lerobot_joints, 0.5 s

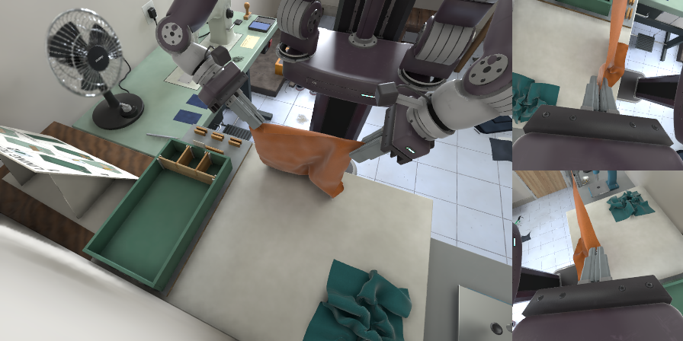R joints 20 5 46 74 -127 -77 -123, 464 -153 256, 13 78 -61, 99 -17 -1, 2. L joints -1 13 20 87 -145 -63 -103, 468 69 256, 1 -51 -86, -100 -5 1, 6. Torso joints 703. Base. Camera 814 15 657, -49 -25 -84, -39 92 -4
{"right_j1.pos": 20.4, "right_j2.pos": 4.6, "right_j3.pos": 45.9, "right_j4.pos": 74.2, "right_j5.pos": -127.0, "right_j6.pos": -77.4, "right_j7.pos": -123.3, "right_grip.pos": 2, "left_j1.pos": -0.9, "left_j2.pos": 13.1, "left_j3.pos": 19.9, "left_j4.pos": 87.0, "left_j5.pos": -145.4, "left_j6.pos": -63.1, "left_j7.pos": -102.9, "left_grip.pos": 7, "t1.pos": 702.8, "forward.pos": 0.0, "left.pos": 0.0, "turn_left.pos": 0.0}

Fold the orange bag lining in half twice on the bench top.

{"right_j1.pos": 13.8, "right_j2.pos": 19.9, "right_j3.pos": 43.9, "right_j4.pos": 63.6, "right_j5.pos": -128.2, "right_j6.pos": -60.9, "right_j7.pos": -114.6, "right_grip.pos": 0, "left_j1.pos": -1.0, "left_j2.pos": 32.0, "left_j3.pos": 19.8, "left_j4.pos": 72.5, "left_j5.pos": -143.2, "left_j6.pos": -57.0, "left_j7.pos": -103.3, "left_grip.pos": 0, "t1.pos": 702.8, "forward.pos": 0.0, "left.pos": 0.0, "turn_left.pos": 0.0}
